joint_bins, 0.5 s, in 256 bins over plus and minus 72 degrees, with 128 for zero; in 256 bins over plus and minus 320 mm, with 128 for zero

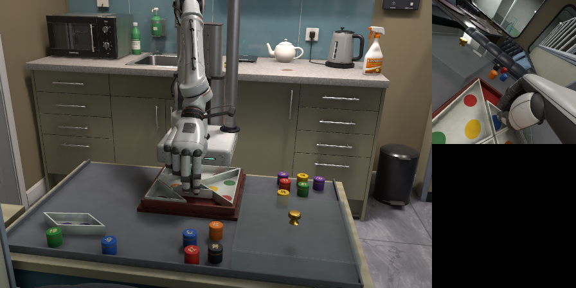R joints -15 4 126 -65 13 67, 620 128 837, 14 -1 -99, 99 3 14, 0, tips 21 57 176, 33 77 178, 8 76 177, -15 61 79, -31 60 72. Torso joints 373. Base. Camera 1637 336 1363, -93 -13 -36, -15 99 2

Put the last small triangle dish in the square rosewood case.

129 131 122 163 133 89 0 128 128 128 128 128 128 128 128 128 128 128 128 128 128 128 128 128 128 128
